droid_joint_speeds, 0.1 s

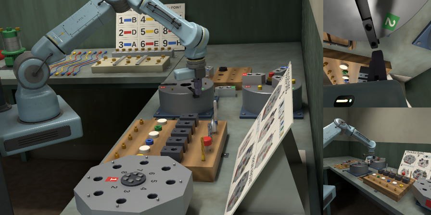R joints 2 54 -48 87 26 70 18, 566 -284 105, 1 1 -100, 99 -16 1, 0. Torso joints 513. Base. Camera -166 -1643 622, 37 86 -35, 90 -43 -9

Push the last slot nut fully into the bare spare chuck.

[-0.03, 0.00, 0.00, 0.01, 0.00, -0.01, 0.02, 1.00, 0.000, 0.000, 0.000, 0.00]
